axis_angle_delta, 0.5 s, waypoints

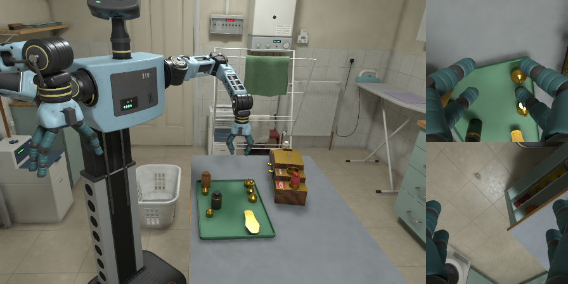R 327 -372 393, 0 0 -100, 0 100 0, 112, tips 19 -66 131, 19 66 131, -19 66 131, -19 -66 131. L 329 368 142, 0 1 -100, 88 47 1, 43, tips 19 30 131, 19 -30 131, -19 -29 131, -19 30 131. Base. Camera 936 -655 707, -54 74 -41, 80 60 4

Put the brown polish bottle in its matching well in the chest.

right position: 0.0 -0.1 0.0; rotation: 0.41 -0.91 -0.02 0.1
left position: -6.4 -15.4 -4.6; rotation: -0.92 0.38 -0.08 0.7; gripper: 4.3; thumb: 0.0 0.1 0.0; index: 0.0 0.0 0.0; middle: 0.0 0.0 0.0; ring: 0.0 0.0 0.0
